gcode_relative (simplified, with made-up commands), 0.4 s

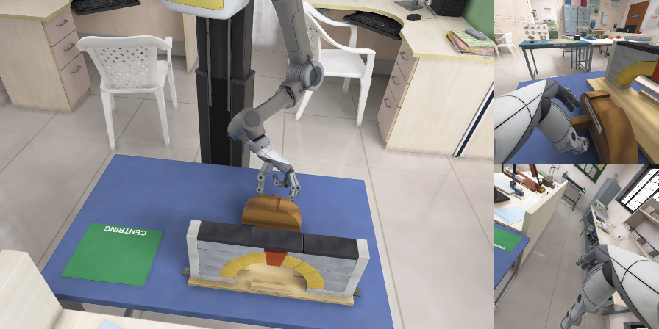R 488 -377 495, 0 0 -100, 100 0 0, 104, tips 9 -10 133, 25 112 135, 7 113 135, -11 113 131. L 447 431 56, 56 14 -82, 25 -97 0, 63, tips 12 -11 134, 26 -90 135, 6 -91 135, -11 -43 71. Base. Camera 1141 606 799, -70 -27 -66, -39 92 4

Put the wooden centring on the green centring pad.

T2 G91 G1 X-6.5 Y-2.2 Z45.8 A-1.2 B3.9 C-10.8 S63.6
